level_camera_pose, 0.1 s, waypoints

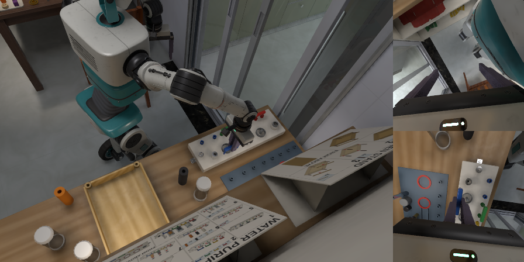R 247 1024 562, 1 100 -1, -48 1 88, 13. L -108 936 977, 0 100 0, -98 0 -20, 128. Base. Camera 1164, 8 85 52, 100 -9 0
R562756391501600499452501588013 L473734494500600500402500480128 B500500500

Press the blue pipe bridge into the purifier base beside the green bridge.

R545759407500600500452500587000 L473734494501600500402501481128
